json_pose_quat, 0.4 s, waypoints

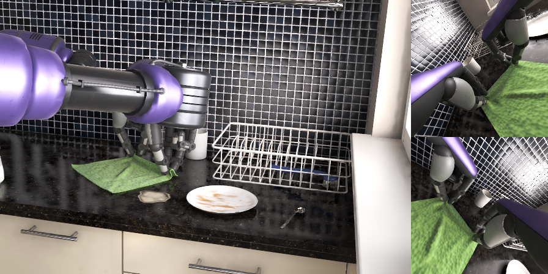R 792 313 38, 8 3 -100, 90 42 9, 0, tips 26 67 218, 42 91 220, 11 92 219, -18 75 99, -39 73 89. L 773 510 38, 8 -2 -100, -96 26 -8, 0, tips 27 -66 218, 42 -90 220, 11 -93 219, -18 -75 99, -39 -73 90. Camera -12 -1170 614, 52 81 -27, 85 -53 4
{"right": {"position": [0.792, 0.313, 0.038], "rotation": [0.026, 0.535, 0.843, 0.036], "gripper": 0.000, "thumb": [0.026, 0.067, 0.218], "index": [0.042, 0.091, 0.220], "middle": [0.011, 0.092, 0.219], "ring": [-0.018, 0.075, 0.099], "little": [-0.039, 0.073, 0.089]}, "left": {"position": [0.773, 0.510, 0.038], "rotation": [0.026, -0.609, 0.792, -0.033], "gripper": 0.000, "thumb": [0.027, -0.066, 0.218], "index": [0.042, -0.090, 0.220], "middle": [0.011, -0.093, 0.219], "ring": [-0.018, -0.075, 0.099], "little": [-0.039, -0.073, 0.090]}}

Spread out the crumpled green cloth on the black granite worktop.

{"right": {"gripper": 0.046, "thumb": [0.026, 0.045, 0.218], "index": [0.041, 0.116, 0.220], "middle": [0.011, 0.119, 0.219], "ring": [-0.018, 0.071, 0.110], "little": [-0.038, 0.070, 0.099]}, "left": {"position": [0.773, 0.510, 0.039], "gripper": 0.046, "thumb": [0.026, -0.045, 0.217], "index": [0.041, -0.117, 0.220], "middle": [0.011, -0.118, 0.219], "ring": [-0.018, -0.071, 0.114], "little": [-0.037, -0.069, 0.098]}}
